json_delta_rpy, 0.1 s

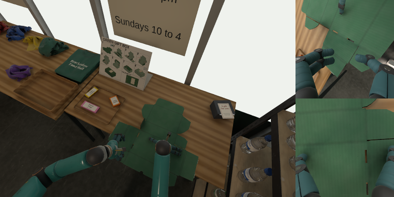R 616 -64 2, 36 0 -93, 2 -100 0, 126, tips 0 -97 131, 12 102 130, -12 103 128. L 487 147 73, 54 -13 -83, -78 -45 -43, 46, tips 0 32 130, 12 -31 130, -12 -31 130. Base. Camera 332 -70 904, 51 23 -83, 44 -90 2

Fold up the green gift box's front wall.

{"left": {"position": {"x": -10.9, "y": -2.4, "z": -2.8}, "rotation": {"roll": 2.5, "pitch": -0.7, "yaw": -3.5}}}
